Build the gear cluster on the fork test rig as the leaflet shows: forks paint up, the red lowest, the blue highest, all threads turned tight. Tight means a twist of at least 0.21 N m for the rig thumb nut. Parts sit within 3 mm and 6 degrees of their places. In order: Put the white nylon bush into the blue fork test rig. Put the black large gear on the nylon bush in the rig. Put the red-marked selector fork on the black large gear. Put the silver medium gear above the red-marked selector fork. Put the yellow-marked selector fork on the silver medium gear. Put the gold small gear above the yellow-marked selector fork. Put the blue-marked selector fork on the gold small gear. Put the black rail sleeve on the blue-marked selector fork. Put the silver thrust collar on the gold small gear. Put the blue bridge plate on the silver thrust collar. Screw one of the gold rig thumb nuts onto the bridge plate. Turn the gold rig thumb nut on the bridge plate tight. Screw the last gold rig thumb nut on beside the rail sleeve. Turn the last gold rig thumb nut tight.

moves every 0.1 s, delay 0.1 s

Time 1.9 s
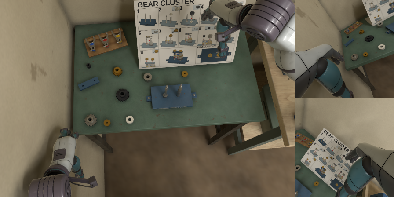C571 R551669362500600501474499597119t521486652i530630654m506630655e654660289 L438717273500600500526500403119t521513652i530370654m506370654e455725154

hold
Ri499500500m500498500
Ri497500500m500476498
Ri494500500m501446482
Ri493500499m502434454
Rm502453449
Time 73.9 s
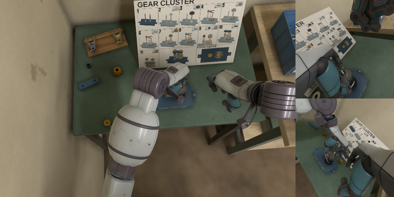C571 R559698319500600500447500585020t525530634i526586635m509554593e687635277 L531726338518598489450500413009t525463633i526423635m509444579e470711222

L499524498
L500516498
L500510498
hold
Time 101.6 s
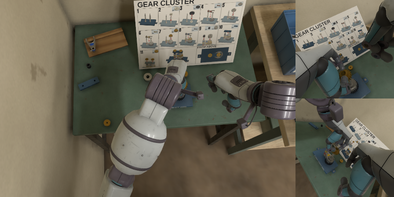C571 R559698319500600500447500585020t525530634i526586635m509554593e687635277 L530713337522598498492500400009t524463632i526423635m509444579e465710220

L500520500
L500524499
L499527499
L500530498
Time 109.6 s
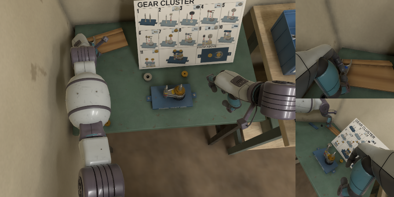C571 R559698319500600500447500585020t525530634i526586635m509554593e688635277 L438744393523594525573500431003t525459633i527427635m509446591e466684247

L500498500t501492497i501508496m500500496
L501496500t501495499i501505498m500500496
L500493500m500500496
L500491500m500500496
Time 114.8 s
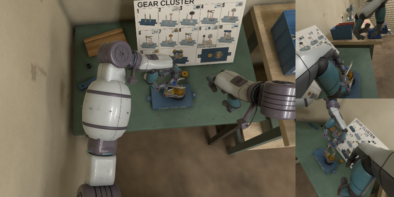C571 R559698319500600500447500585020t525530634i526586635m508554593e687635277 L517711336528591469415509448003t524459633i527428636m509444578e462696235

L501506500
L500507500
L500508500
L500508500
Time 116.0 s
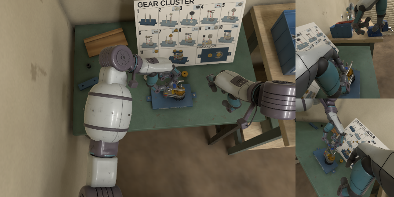C571 R559698319500600500447500585020t525530634i526586635m509554593e687635277 L517717336528591470415509448003t524459633i527428636m509444578e463697234

L500503500
L500503500
L500503500
L500502500
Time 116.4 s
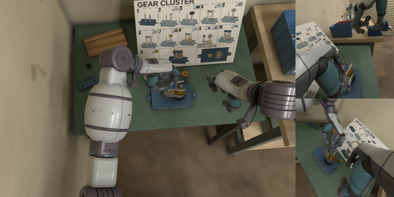C571 R559698319500600500447500585020t525530634i526586635m509554593e687635277 L517718336528591470415509448003t524459633i527428636m509444578e463698234

L500501500
hold
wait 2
L500503500
L500506499
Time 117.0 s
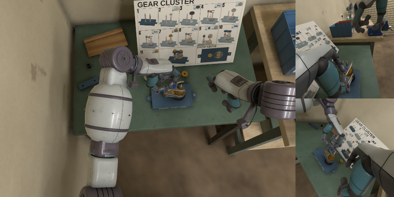C571 R559698319500600500447500585020t525530634i526586635m509554593e687635277 L517719336528591470415509448003t524459633i527428636m509444578e464698234

L500509499
L499510500
L499511500
L500511499t503489495i503512492
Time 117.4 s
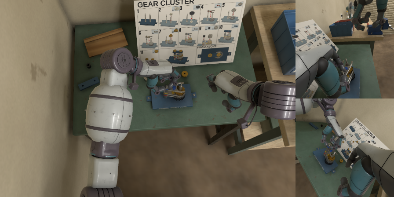C571 R559698319500600500447500585020t525530634i526586635m509554593e688635277 L517722336528591470415509448002t524459633i527428636m509444578e464699233

L500510499
L499508499
L499506499
L500505499
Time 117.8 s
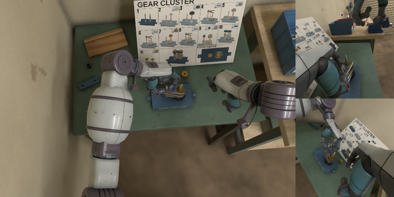C571 R559698319500600500447500585020t525530634i526586635m508554593e687635277 L517726336528591470415509448002t525459633i528428635m509444578e465699233

L500505498
L500506498
hold
hold
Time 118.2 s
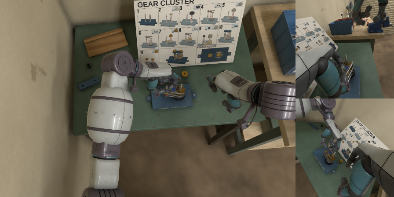C571 R559698319500600500447500585020t525530634i526586635m509554593e687635277 L517726336529591470415510448002t525459633i528427635m509444578e465700232

hold
L500502499499499500500
L500500499
L500499499500497500500
L500499499500497500500
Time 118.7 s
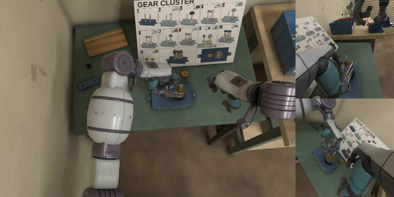C571 R559698319500600500447500585020t525530634i526586635m509554593e687635277 L517726336529591470416509447002t525459633i528428635m509444578e465700232

L500501499500498500500
L500502500
L500504500
hold
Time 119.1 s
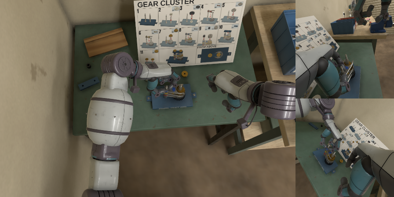C571 R559697319500600500447500585020t525530634i526586635m509554593e688635277 L517726336529591471417509445002t525459633i528428635m509444578e465700231

L500504499
hold
hold
hold
L500502500
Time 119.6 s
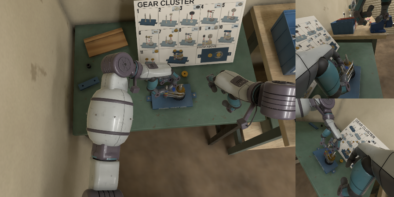C571 R559698319500600500447500585020t525530634i526586635m509554593e687635277 L517726336529591471417509445002t525459633i528427635m509444578e465700231

L500499500
L500498500500499500500
L500497500
hold
hold
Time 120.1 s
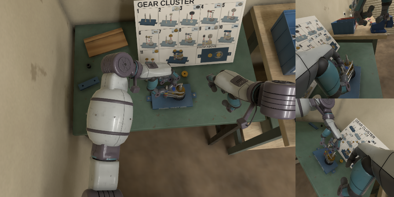C571 R559698319500600500447500585020t525530634i526586635m509554593e688635277 L517726336530591471418509444002t525459633i528428635m509444578e464701231

hold
hold
L500500499500501500500
L500501499500502500500
hold
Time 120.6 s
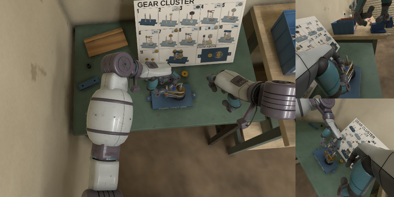C571 R559698319500600500447500585020t525530634i526586635m509554593e688635277 L517725336529591471417509445002t525459633i528428635m509444578e464700231

L500503499
L500504499
L500504499
L500504499
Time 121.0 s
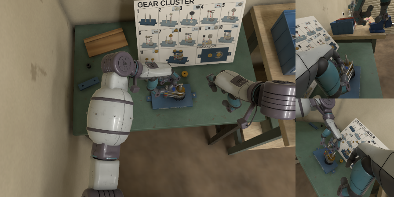C571 R559698319500600500447500585020t525530634i526586635m509554593e688635277 L517726336529591470417509446002t525459633i528428635m509444578e465700232

L500504499
L500504499
L500504499t503489496
hold
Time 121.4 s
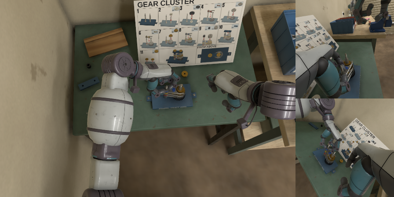C571 R559698319500600500447500585020t525530634i526586635m509554593e687635277 L517727336529591470417509446002t525459633i528428635m509444578e465700232

hold
hold
Lt501494498i500506497
L500501499t499500500i500501500
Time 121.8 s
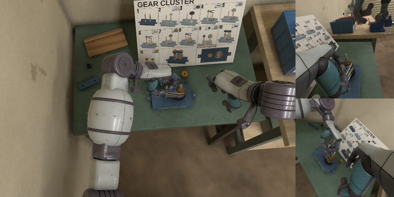C571 R559698319500600500447500585020t525530634i526586635m509554593e687635277 L517728336529591470417509446003t525459633i528428635m509444578e465700232

Lt500501500i500499500
hold
Lt500501500i500499500
L499498500t500502500i500499500
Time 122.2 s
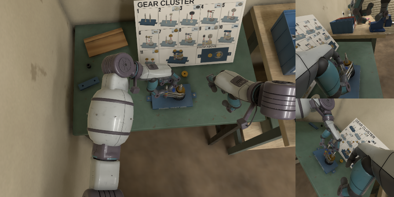C571 R559698319500600500447500585020t525530634i526586635m508554593e687635277 L517728336529591470417509446005t525460633i528426635m509444578e465701231

L499488500t500506501i500495500m500500501
L499475501t500508500i499490500m500501507
L498465502501498500500t500505500i498491500m500502509
L496464504501494501500t499502500i498496500m500502509
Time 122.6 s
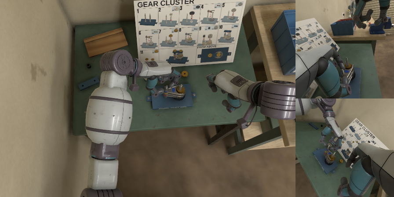C571 R559697319500600500447500585020t525530634i526586635m509554593e688635277 L517721336529591471417509445014t525467633i528418635m509445583e464700232

L489478510501485503500m500500507
L481493516502477504500m500499505
L477505518503473505500
L477508518503472506500
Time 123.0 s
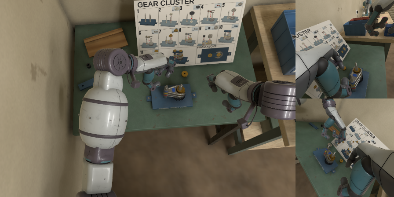C571 R559698319500600500447500585020t525530634i526586635m509554593e688635277 L512714341531593480432507427016t524467633i526416635m509446592e460699230

L476509519502472507500m500500501
L473511518502472507500
L470512518501472507500
L465514517501472507500
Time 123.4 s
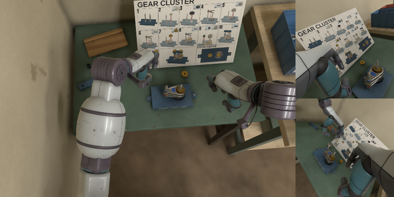C571 R559698319500600500447500585020t525530634i526586635m509554593e688635277 L501717350527596494465504406016t524467634i526416635m509446593e457702224

L459515516500472508500
L454517514500472508500
L450516513499473507500
L449517512499475507500
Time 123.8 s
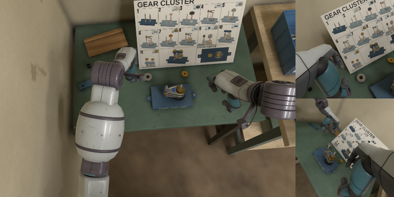C571 R559698319500600500447500585020t525530634i526586635m508554593e688635277 L484723357519598502504502400016t524467634i526416635m509446593e457704221

L448517512498475507500
L449518512498475507500
L448517513497475507500
L449517513497475507500
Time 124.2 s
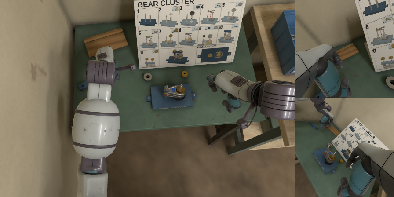C571 R559698319500600500447500585020t525530634i526586635m509554593e687635277 L462730362510599504539500408016t524467634i526416635m509446593e457703223

L450517513496476506500
L452517512496477505500
L461513509497481505500
L473509506498487504500
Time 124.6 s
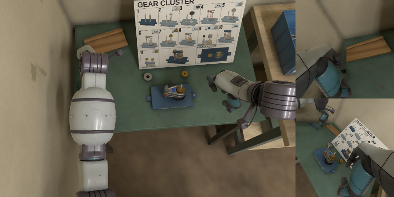C571 R559698319500600500447500585020t525530634i526586635m509554593e687635277 L441736368503600501567499426016t524467633i526416635m509446593e460698231

L486505503499493503500
hold
hold
hold
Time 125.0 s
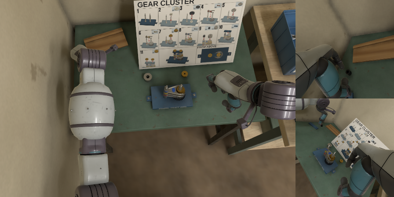C571 R559698319500600500447500585020t525530634i526586635m509554593e687635277 L436738369501600500573500432016t524467634i526416635m509446593e461695235

L497506504
L493512507
L492515509
L492515509500499500500
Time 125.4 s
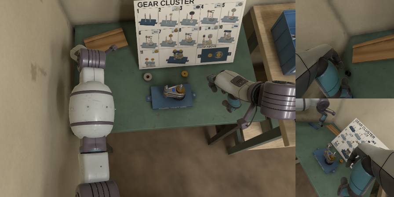C571 R559698319500600500447500585020t525530634i526586635m509554593e687635277 L434741371500600500573500432016t524467634i526416635m509446593e462694236

L495515506
L497515502
L499514500
L500513500
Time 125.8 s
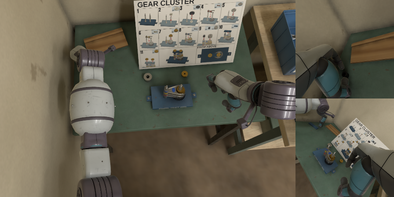C571 R559698319500600500447500585020t525530634i526586635m509554593e687635277 L432747373500600499574499433016t524467634i526416635m509446593e464692239

L501509500
L501506500
hold
hold
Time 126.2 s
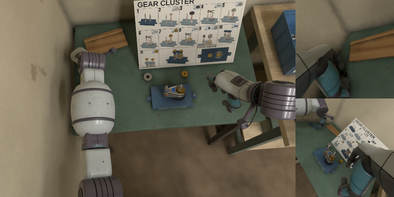C571 R559698319500600500447500585020t525530634i526586635m508554593e687635277 L432749373500600500574500433016t524467633i526417634m509446593e464692239

L500505500
hold
Lt501497499i500501500m500500499
Lt501495499i500504500m500500496
Lt501491497i501507498
Lt501489496i501510497m500500496
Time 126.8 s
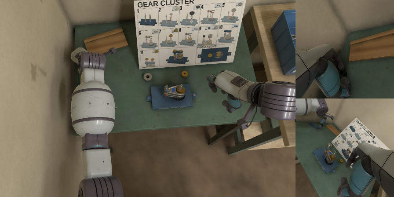C571 R559698319500600500447500585020t525530634i526586635m509554593e687635277 L432750373500600500574500433013t524465632i526418633m509446591e464692240

L500500500t501491497i501508498m500500496
L500495500t501493498i501506499m500500496e496498499
L500491500i501507499m500500496e495498499
L499488500t500492498i501508498m500500496e496498499
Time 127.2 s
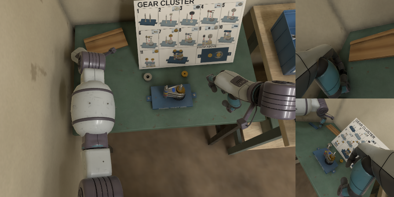C571 R559698319500600500447500585020t525530634i526586635m509554593e688635277 L432750373500600500574500433003t525458631i527424633m509446586e464692239

L500489500500500500500t500491498i502510497m500500496e498498500
L499490500t500490497i502510496m500500496
L500492500i502511495m500499497
L500495500t501490496
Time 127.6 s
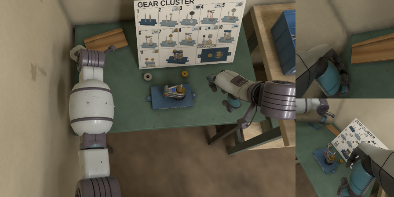C571 R559697319500600500447500585020t525530634i526586635m509554593e688635277 L432745373500600500574500433002t525457632i527424634m509446581e462692239

L500498500i502512495m500499499
hold
hold
hold
